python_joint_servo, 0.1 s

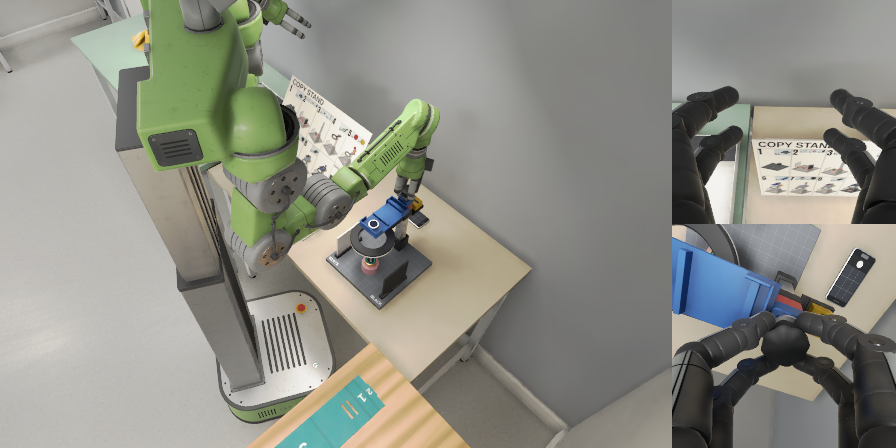R joints -26 -15 87 37 53 -139 28, 469 -5 275, 1 0 -100, 63 78 1, 15, tips 20 -14 145, 18 17 145, -18 13 145, -18 -11 144. L joints 82 -23 81 87 96 -142 115, 287 573 485, 66 31 -69, 42 -91 0, 71, tips 18 43 147, 18 -43 146, -18 -44 147, -18 43 146. Torso joints 815. Base. Camera 58 -767 1203, 16 60 -79, 97 -26 0
right.servo_j([-0.462, -0.254, 1.510, 0.651, 0.925, -2.428, 0.496])
right.gripper.move(0.015)
right.move_thumb(0.020, -0.014, 0.145)
right.move_index(0.018, 0.017, 0.145)
right.move_middle(-0.018, 0.013, 0.145)
right.move_ring(-0.018, -0.011, 0.144)
left.servo_j([1.436, -0.399, 1.414, 1.523, 1.674, -2.478, 2.004])
left.gripper.move(0.071)
left.move_thumb(0.018, 0.043, 0.147)
left.move_index(0.018, -0.043, 0.146)
left.move_middle(-0.018, -0.044, 0.147)
left.move_ring(-0.018, 0.043, 0.146)
torso.move(0.815)
base.move(0.000, 0.000, 0.000)

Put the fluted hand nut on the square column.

right.servo_j([-0.464, -0.258, 1.519, 0.645, 0.919, -2.421, 0.972])
right.gripper.move(0.000)
right.move_thumb(0.018, 0.012, 0.130)
right.move_index(0.019, -0.020, 0.123)
right.move_middle(-0.017, -0.022, 0.123)
right.move_ring(-0.017, 0.022, 0.123)
left.servo_j([1.436, -0.399, 1.414, 1.522, 1.674, -2.478, 2.004])
left.move_thumb(0.018, 0.044, 0.147)
left.move_index(0.018, -0.044, 0.146)
left.move_ring(-0.018, 0.044, 0.146)
